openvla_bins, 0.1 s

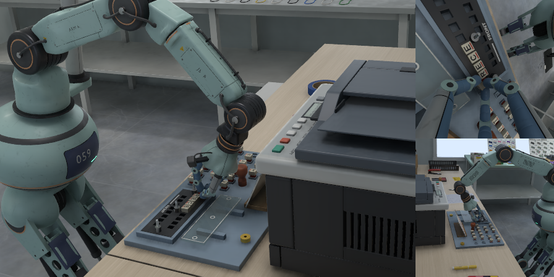R -10 122 1544, -37 71 60, -7 -66 75, 9, tips 0 -16 146, 5 3 145, -13 9 147. Base. Camera 811, -9 -90 -42

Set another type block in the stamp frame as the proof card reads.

128 125 127 128 128 128 0 128 128 128 128 128 128 128 128 128 128 128 128
